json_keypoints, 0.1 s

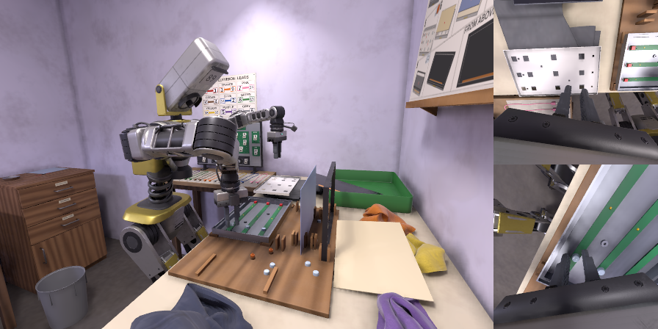R 263 -58 33, 0 0 -100, 78 63 0, 24. L 359 360 203, 0 0 -100, -36 -93 0, 18. Base. Camera 550 -805 401, -28 94 -20, 96 28 -4
{"right": {"points": [262.8, -57.6, 152.6, 246.0, -71.4, 32.6, 280.0, -44.2, 32.6]}, "left": {"points": [359.1, 359.9, 322.9, 351.8, 342.5, 202.9, 365.4, 377.9, 202.9]}, "base": [0.0, 0.0, 0.000]}

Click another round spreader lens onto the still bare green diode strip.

{"right": {"points": [263.7, -58.6, 154.6, 245.0, -73.9, 34.6, 282.9, -43.6, 34.6]}, "left": {"points": [359.1, 359.8, 323.0, 351.8, 342.4, 203.0, 365.4, 377.8, 203.0]}}
